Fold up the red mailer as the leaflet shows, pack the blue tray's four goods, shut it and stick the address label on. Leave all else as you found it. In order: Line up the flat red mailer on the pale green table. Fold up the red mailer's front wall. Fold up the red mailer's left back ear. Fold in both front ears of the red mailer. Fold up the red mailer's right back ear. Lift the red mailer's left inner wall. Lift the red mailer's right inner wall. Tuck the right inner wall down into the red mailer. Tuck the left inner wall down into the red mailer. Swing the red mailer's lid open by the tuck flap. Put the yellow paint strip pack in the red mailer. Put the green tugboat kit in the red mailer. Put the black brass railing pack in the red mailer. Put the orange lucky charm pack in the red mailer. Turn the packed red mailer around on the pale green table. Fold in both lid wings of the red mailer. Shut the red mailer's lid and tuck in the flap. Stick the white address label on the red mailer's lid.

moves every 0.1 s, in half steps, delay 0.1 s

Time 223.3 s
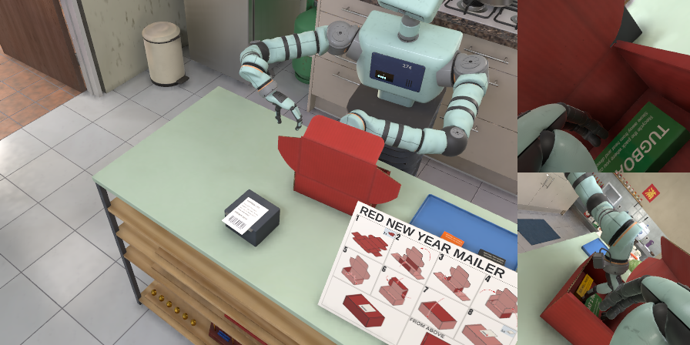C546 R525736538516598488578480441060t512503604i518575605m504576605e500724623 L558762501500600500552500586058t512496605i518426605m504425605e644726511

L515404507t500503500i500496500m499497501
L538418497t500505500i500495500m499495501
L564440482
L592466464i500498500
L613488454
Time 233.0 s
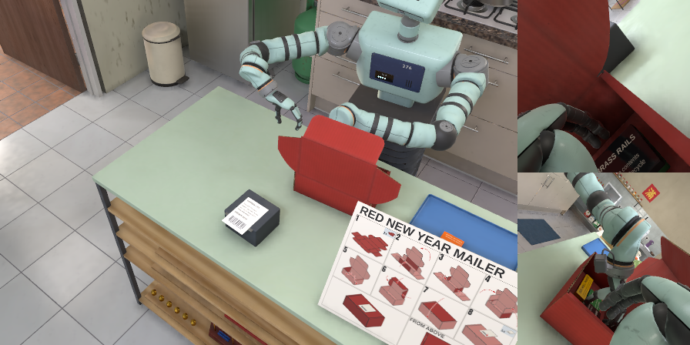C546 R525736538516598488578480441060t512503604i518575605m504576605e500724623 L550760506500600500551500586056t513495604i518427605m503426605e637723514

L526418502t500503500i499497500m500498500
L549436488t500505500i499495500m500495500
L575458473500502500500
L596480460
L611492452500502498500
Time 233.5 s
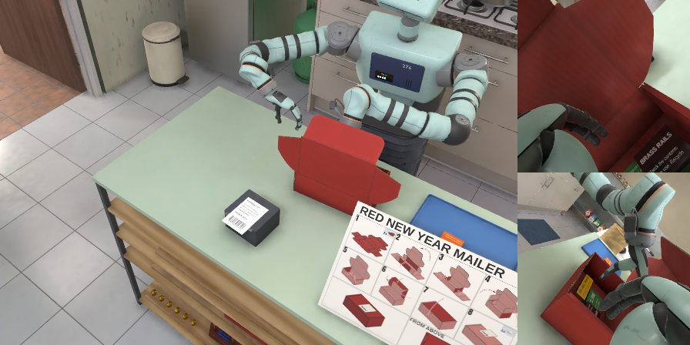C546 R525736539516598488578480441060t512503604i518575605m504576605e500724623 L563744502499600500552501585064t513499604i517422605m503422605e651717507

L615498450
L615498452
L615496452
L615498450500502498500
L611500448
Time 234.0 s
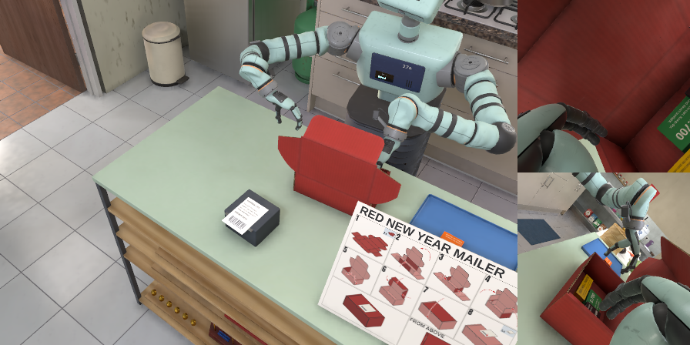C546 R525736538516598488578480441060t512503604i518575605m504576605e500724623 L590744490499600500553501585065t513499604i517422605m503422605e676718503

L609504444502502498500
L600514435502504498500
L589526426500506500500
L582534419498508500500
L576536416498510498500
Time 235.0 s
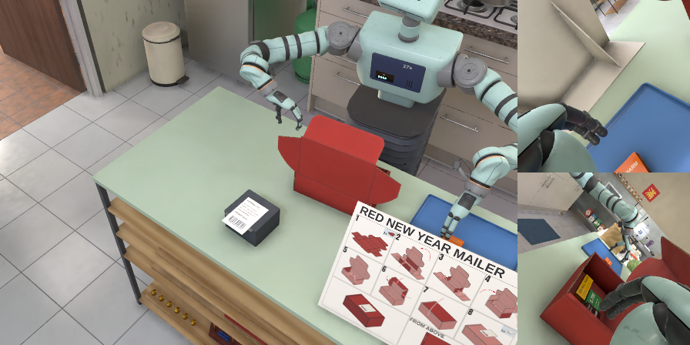C546 R525736538516598488578480441060t512503604i518575605m504576605e500724623 L636757452499600501563500578065t513499604i517422605m503421605e711725512

hold
hold
hold
hold
hold
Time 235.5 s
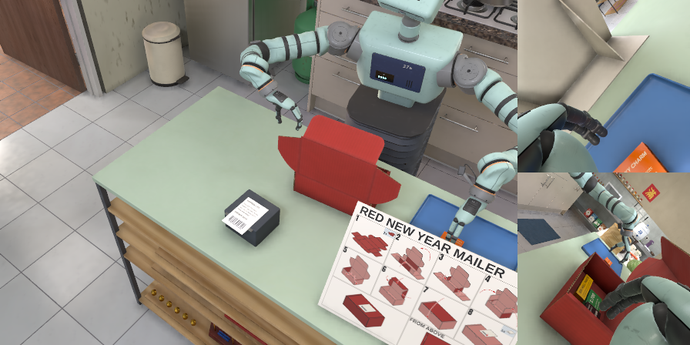C546 R525736538516598488579480441060t512503604i518575605m504576605e500724623 L638758449500600500563500578065t513499604i517422605m503421605e711725512

L500496504
L498496504
hold
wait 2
L502510504m500501500
L504524504
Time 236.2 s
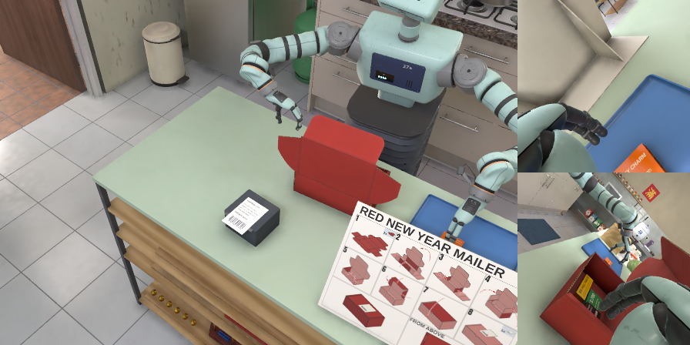C546 R525736538516598488579480441060t512503604i518575605m504576605e500724623 L638758450500600500563500578065t513499604i517422605m503421605e711725512

L506536503
L508544503t500497500i500503500m500502500e496532504
L506538503t500494500i500505500m500505500
L504524502
L502512502t500495500i500505500m500505500
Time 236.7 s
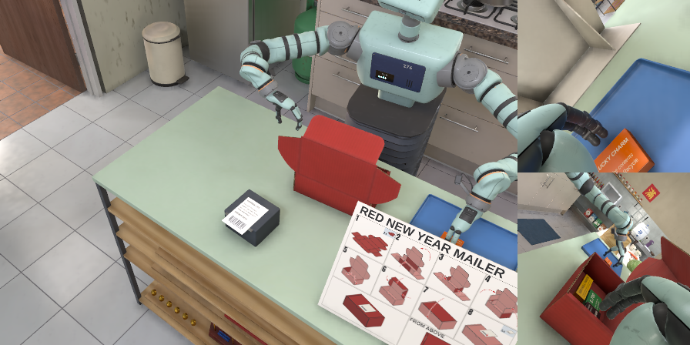C546 R525736538516598488579480441060t512503604i518575605m504576605e500724623 L639768450500600500563500578060t513497604i517424605m503424605e712731514

Lt500495500i500505500m500505500
Lt500495500i500505500m500505500
Lt500495500i501505500m500505500
Lt500495500i501505500m500505500
Lt500496500i500505500m500505500
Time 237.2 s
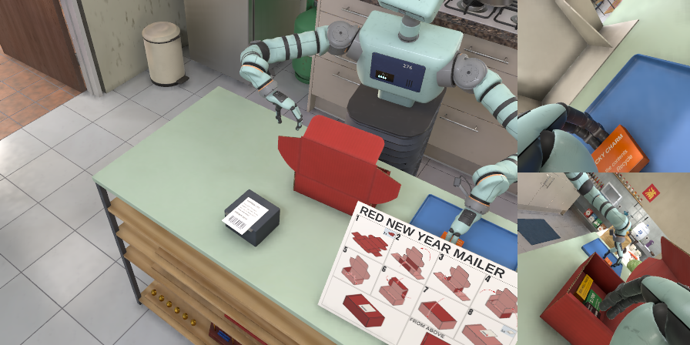C546 R525736538516598488578480441060t512503604i518575605m504576605e500724623 L639770450499600500563501578046t513490604i517432605m503431605e712731514

Lt500501500i499500500m500505500
Lt500499500i500501500m501500500
L500496502t500493499i500504499m500501499
L500490502t501486498i500509499m500503499
L500480502t501482497i500511498m500505499
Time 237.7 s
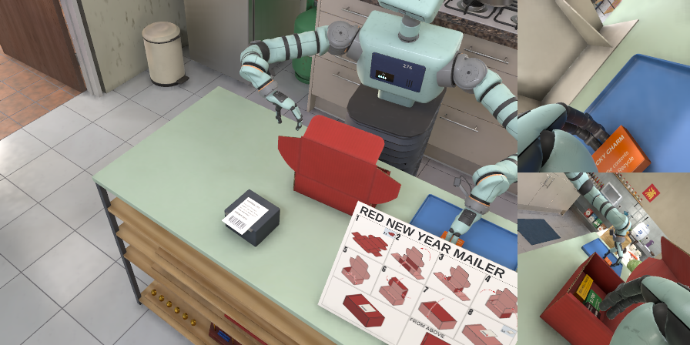C546 R525736538516598488579480441060t512503604i518575605m504576605e500724623 L639770450500600500563500578043t513489604i518434605m503433605e712731514

L499462506
L493446513500498500500t501483497i499512498m500506499
L477436532500496500500
L461434551500492500500
L444438569500490500500
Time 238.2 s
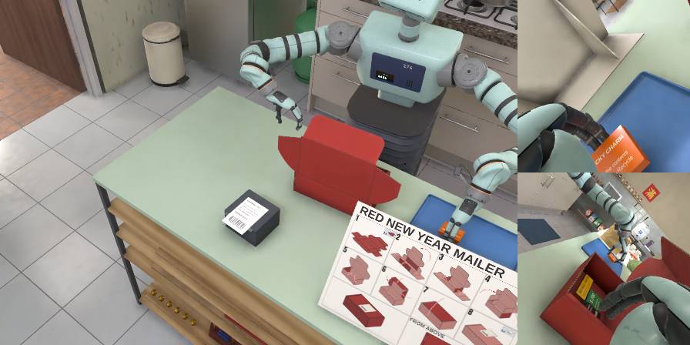C546 R525736538516598488579480441060t512503604i518575605m504576605e500724623 L637759453500600500562500579040t513487604i517435605m503434605e712726513

L432444582500488500500
L426450586502488500500
L420456583502490500500
L411466574502494500500
L400478563500496500500
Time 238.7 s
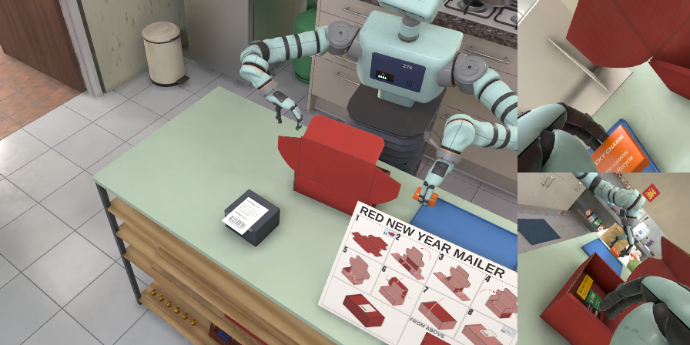C546 R525736538516598488579480441060t512503604i518575605m504576605e500724623 L618746474500600500553500585040t513487604i517435605m503434605e702719508

L393488555
L387494550
L387496550
L389498548
L396504545
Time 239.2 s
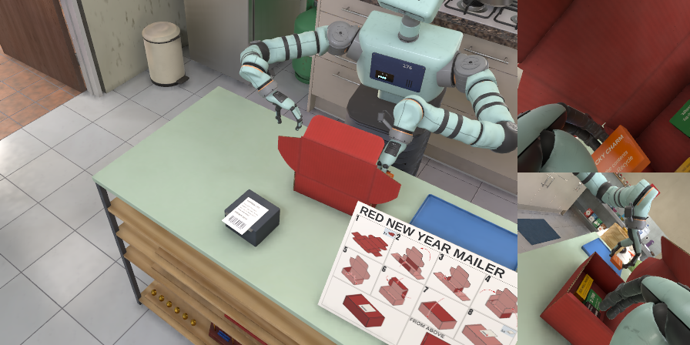C546 R525736538516598488579480441060t512503604i518575605m504576605e500724623 L588743489501600500551500586040t513487604i517435605m503434605e673717503

L408518538
L438544523
L465564507
L486570497
L498566496t501487498i500508499m500504499
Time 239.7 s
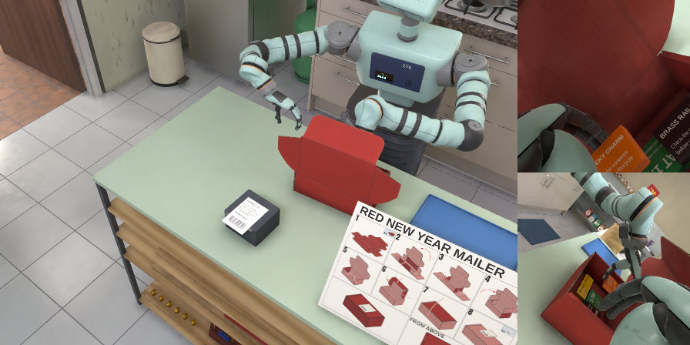C546 R525736539516598488578480441060t512503604i518575605m504576605e500724623 L566752497501600500551500586040t513487604i517435605m503434605e652721507

L502548496t500496500i500503500m500501500
L504530500t500501500i500499500m500499500
L504516502t500501500i500499500m500499500
L504506500t500501500i500498500m500498500
Lt500502500i500498500m500497500
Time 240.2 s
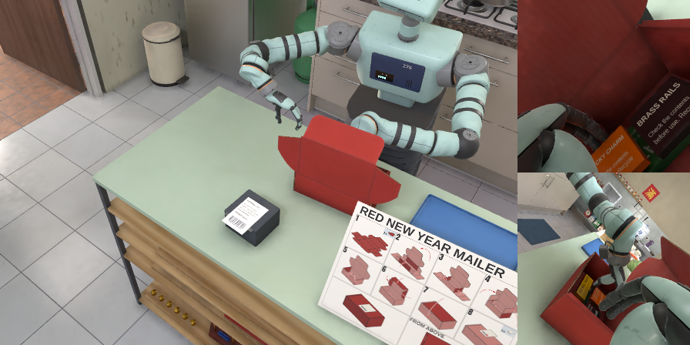C546 R525736539516598488578480441060t512503604i518575605m504576605e500724623 L565764497500600500552500586044t513489604i517433605m503433605e652728508

Lt500505500i500495500m500495500
Lt500504500
hold
Lm501499500
hold
hold
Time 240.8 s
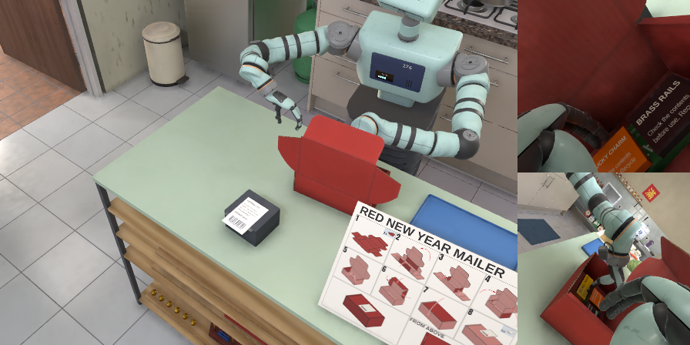C546 R525736538516598488578480441060t512503604i518575605m504576605e500724623 L565765496500600500552500586053t513494604i517428605m504428605e652728508

hold
L504496500
hold
L504498500
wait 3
R511502489502500502500t500507500i500493500m500494500 L504492502
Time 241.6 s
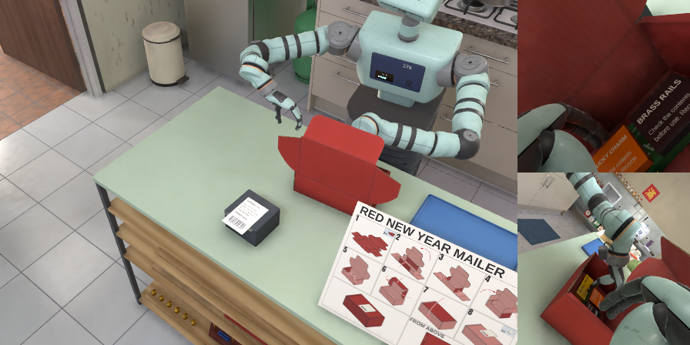C546 R525736538516598488578480441060t512503604i518575605m504576605e500724623 L566765496500600500552500586053t513494604i517428605m504428605e653728508

R522510474504496504500t500512500i500488500m500489500 L504484502t500497500i500503500m500503500
R538522455507494511500t500503500i500496500m500495500 L506464505t500494500i500505500m500505500
R550532438509492517500t501511500i500494500m500497500 L509444507500504500500
R554536431511490517500t500501500i500498500m500498500 L518438506500514500500t500495500i500505500m500505500
R554538435511490517500t500504500i500495500m500495500 L528442502500528500500t500496500i500505500m500505500
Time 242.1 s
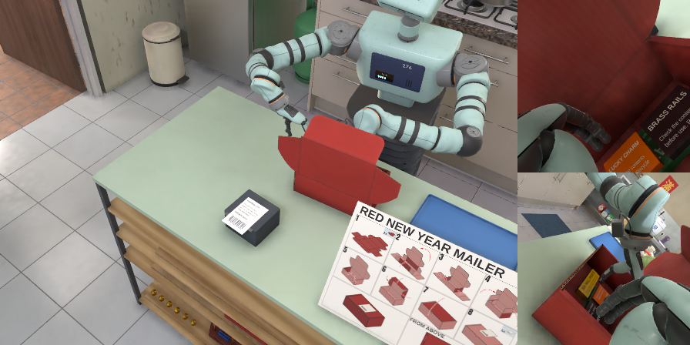C546 R533742527508600495583490445041t513514604i518566605m504568605e504725611 L567756497500600500554500584044t513489604i517433605m504432605e653725507

R540542451507492515500t500503500i500495500m500495500 L534458499502544500500i500502500m500501500
R527546472503496508500t500504500m500495500 L541474494502554500500t501484497i500510498m500505499
R513546489t500504500i500496500m500495500 L541482490500558500500t500498500i500502500m500501500e557526493
R504542498498500502500t500504500i500496500m500495500 L541484488500560500500t501488498i500508499m500506499
R500528502t500504500i500496500m500495500 L541486488500560500500t499506501i500496501m500499501
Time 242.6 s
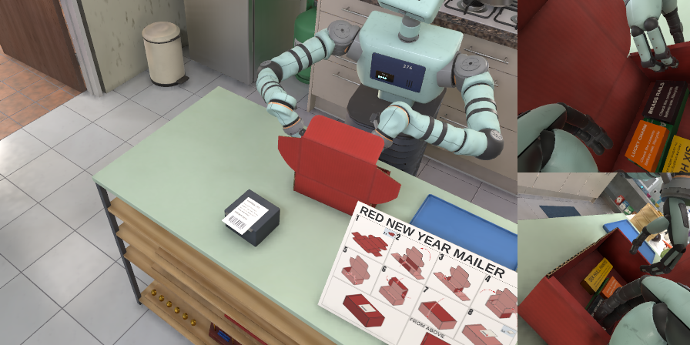C546 R540757517500600500586500449028t513519604i518559605m504560605e511730597 L578748495500600500589500546027t513479604i517441605m504438605e669726504

R500514502t500504500i500496500m500495500 L539486487500560500500
R502504502t500504500i500496500m500495500 L535492485500560500500
Rt500504500i500496500m500495500 L532496483500562500500
Rt500504500i500496500m500495500 L528500482500562498500
Rt500504500i500495500m500495500 L524502482500560498500
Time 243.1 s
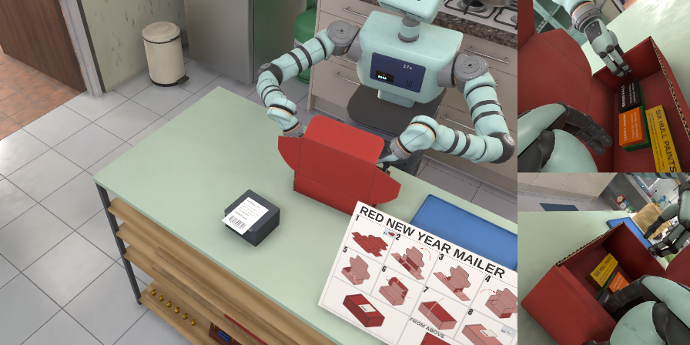C546 R540759517500600500586500449017t513524605i518553605m504553605e511731598 L586746491499600500600501495034t512484604i517437605m504437606e676728504

Rt500504500i500495500m500495500 L522506484500558500500
Rt500505500i500495500m500495500 L520510484500552500500t501497500i500503500m500503500
Rt500505500i500495500m500495500 L515522489500538500500t501495499m500502499
Rt500503499i500497499m500498499 L510532495498524500500t502482496i500511498m500506498
Rt501518493i499489495m500494496 L506538499498512498500t500498500i500502500m500501500
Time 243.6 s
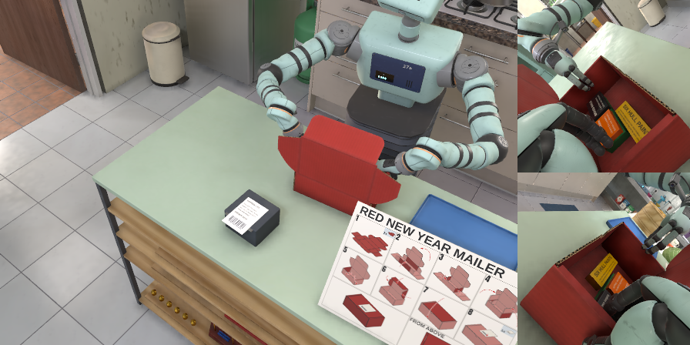C546 R540759517500600500586500449007t513528605i518548606m504547606e511731598 L591751486499600500587501451029t513480604i517440605m504439605e672730504

Rt504531484i498481489m500489493 L502540502t500491498i500507498m500504499
Rt505536479i498477487m500487493 L502530502t499505502i500499501m500500501
L502514502t499501502i500503501m500504501
Rt505535479m502487493 L502504502t500501502
Lt500497500i500505500m500505500
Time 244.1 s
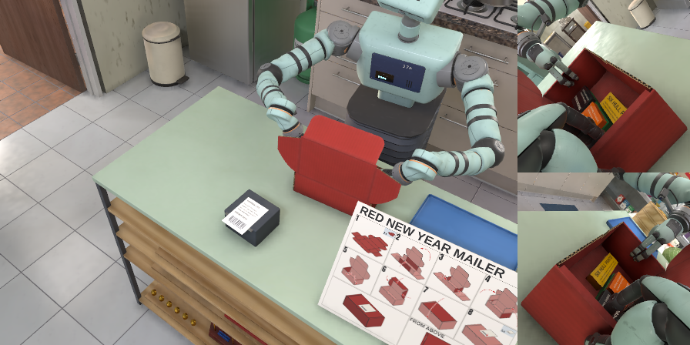C546 R540759517500600500586500449003t512530604i518546605m500546605e511731598 L591759486500600500586500448019t513476604i517446605m504443605e671734506

Ri498477487 Lt500495500i500506500m500506500
Lt500495500i500506500m500506500
Lt500496500i500506500m500505500
Lt500495500i500501500m500506500
Lt500500499m500506500
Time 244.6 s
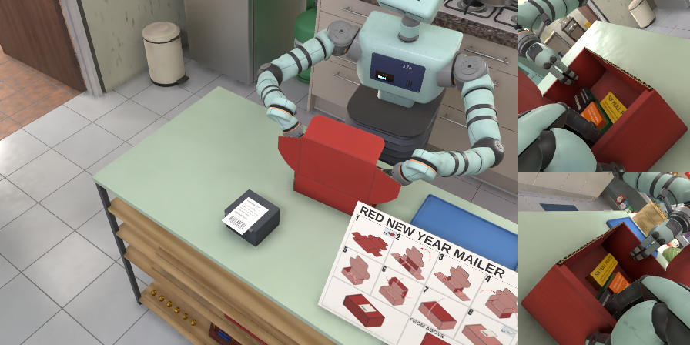C546 R540759517500600500586500449003t513531604i518546605m503547605e511731598 L591759486500600500586500449008t513471605i517451606m504450606e671735506

Lt501485494i500512495m500505497
Lt503472486i499522490m500509494
Lt506463478i498527485m500512492
hold
hold
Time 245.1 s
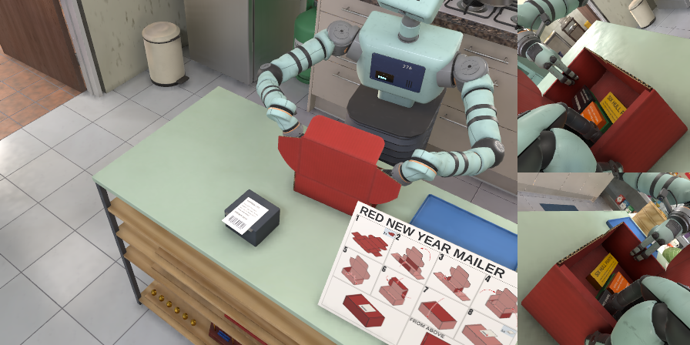C546 R540759517500600500586500449003t513531604i518546605m503547605e511731598 L591759486500600500586500449003t513469604i518453605m502453605e671735506

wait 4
R502494504 L500494504
hold
L502496502
hold
R502490502 L502490502
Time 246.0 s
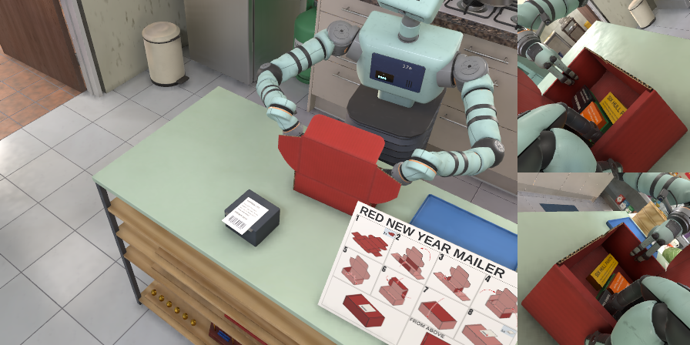C546 R540759518500600500586500449003t513531604i518546605m503547605e511731598 L591759486500600500586500449003t512469604i518454605m501453605e671735506

R502474502e510478497 L502474504e491480507
R502456504498500502500e518460500 L502456504498500502500e493456515
R503444506e522448500 L503444506e490440517
R503442506e522446496 L503440506e486440517
R502452502e523452494 L502450502t505464478m503512493e484446517
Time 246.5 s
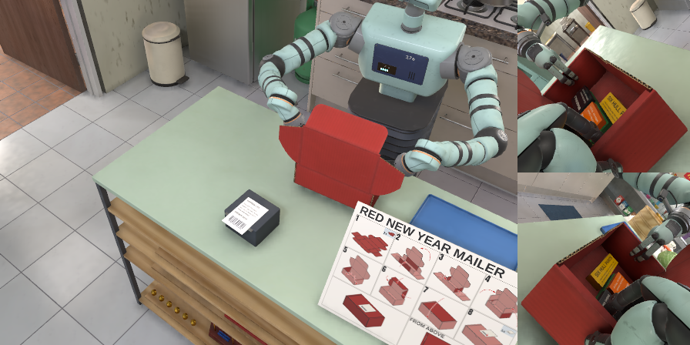C546 R540749518499600499586500449003t513531604i518546605m503547605e513723599 L591749487499600499586500448003t512469604i518454605m501453605e671726508

R500460500e523458494 L500460500e484450517
R500462500e522460496 L500462500e484454517
R500460500e522458496 L500462500e484454517
R502464502e525460494 L502464502e482458518
R502472502502500500500e527464494 L502470504e480460520
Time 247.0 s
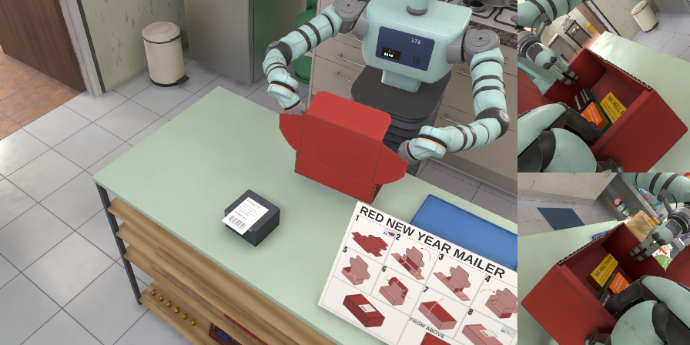C546 R540737517499600499586500449003t513531604i518546605m503547605e519708599 L591737486499600500586500449003t512469604i518453605m503453605e668710513

R502484502e525478492 L502486502500500498500e480474516
R500496502
R500500500
R500496500 L500496500
hold
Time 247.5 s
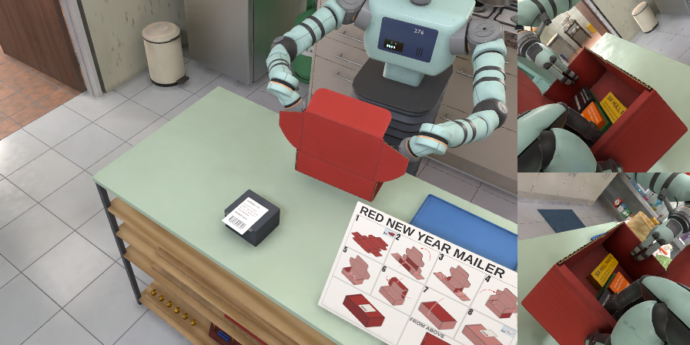C546 R540736517500600500586500449003t513531604i518546605m503547605e522706598 L591737486500600500586500449003t512469604i518454605m503453605e666707515

hold
B500499501
B499494501
B498486500
B497479500
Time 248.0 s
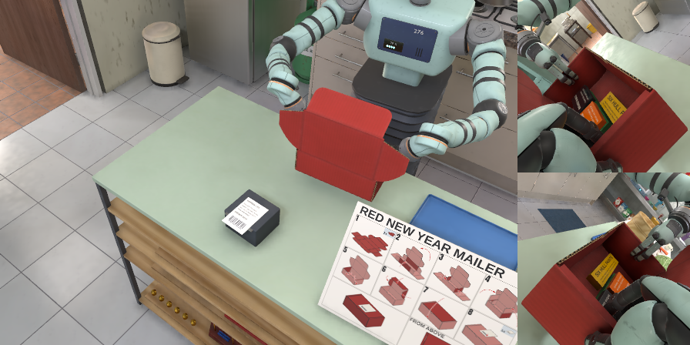C546 R540736518499600500586501449003t513531604i518546605m503547605e521706599 L591736486500600500586500449003t512469604i518454605m503453605e666707516

B497472500
B496465500
B495459501
Rt504534479i498476486m502486492 B494453501
B494448500
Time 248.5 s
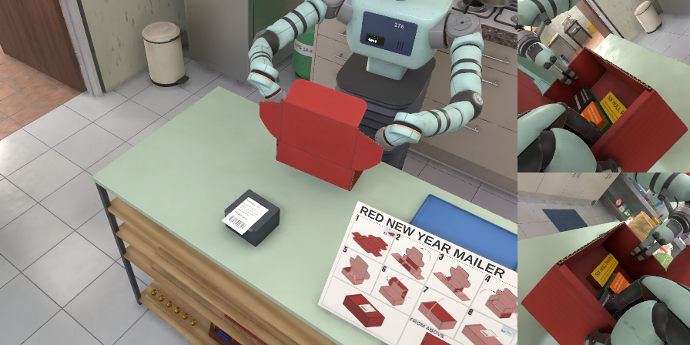C546 R524736529500600500586500449003t513531604i518546605m502547605e507706609 L575736498500600500586500449003t512469604i518454605m503453605e652707526

B493443500
Rt505534480m503485492 B493439501
B492436501
B492433501
Rm500487493 B492431501
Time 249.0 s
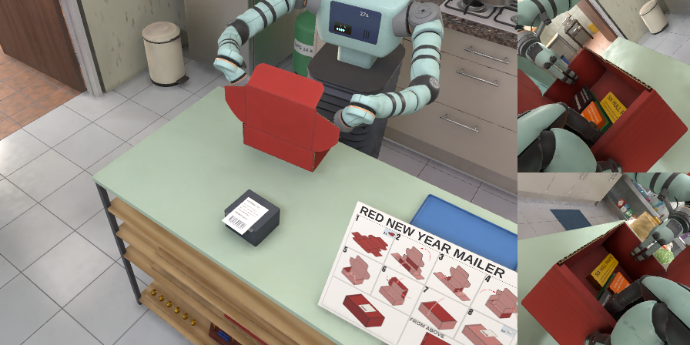C546 R497736549500600500586500450003t513530604i518546605m504546605e481706628 L548736518500600500586500449003t512469604i518453605m503453605e626707545

B492431500
Rm498488494 B491430500
Rm496489495 B491430501
Rm498488493 B492431501
Rm502485492 B492434501
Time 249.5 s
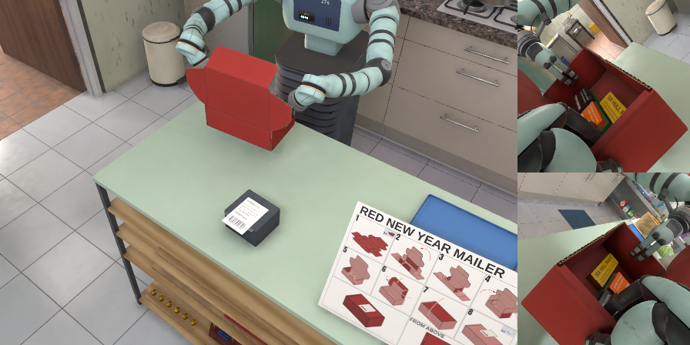C546 R466736572500600500586500450003t512530604i518546605m501546605e450706650 L517736541500600500586500449003t512469604i518453605m503453605e595707568

B492437501
B493440500
Rm500487493 B494444500
B494449501
B494454501
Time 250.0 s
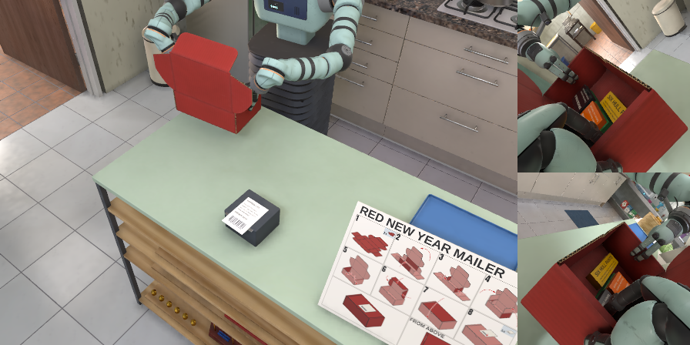C546 R438736591500600500587500450003t513530604i518546605m506546605e422706670 L490736560500600500586500450003t512469604i518453605m503453605e567707588

B495459500
B496466500
B497473500
B498480500
B498487501
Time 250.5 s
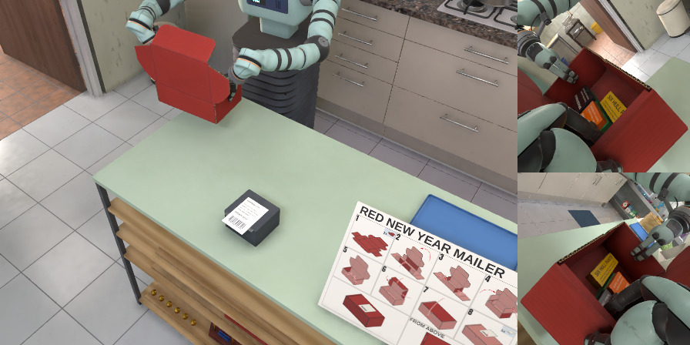C546 R423736603500600500587500450003t514530604i518546605m507546605e405706682 L474736572500600500586500450003t512469604i518453605m503453605e550707601

B499494501
B500497502
B501494505
B503489509
Lt506465479i498527485m502513493 B504484513
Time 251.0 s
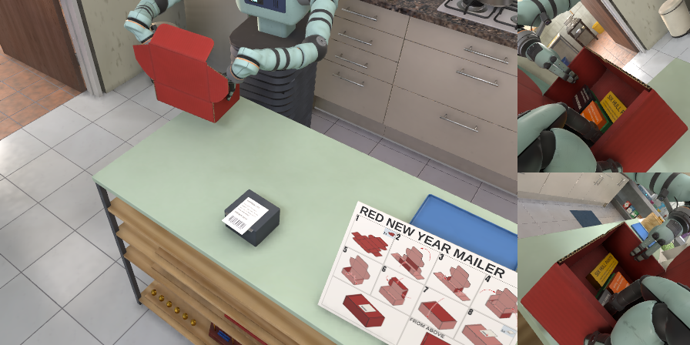C546 R422736603499600500587501451003t514530604i518546605m507546605e401706684 L474736573500600500587500451003t512469604i518453605m503453605e547707604

B505479517
Lt505465479m500511494 B506474522
Lm496508496 B507469526
B508465529
Li498527484m499511494 B509461533
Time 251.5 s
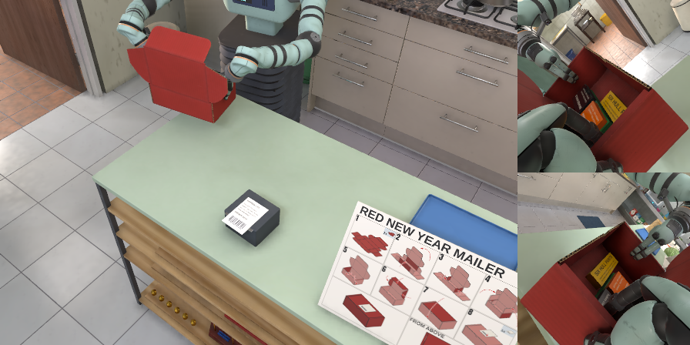C546 R417736599499600500591500458003t514530604i518546605m507546605e391706679 L471736573500600500591500458003t512469604i518453606m504452605e543707609

Lt506465479m501512493 B511457537
B512452540
B513449543
Lm498510495 B514446545
B514442548
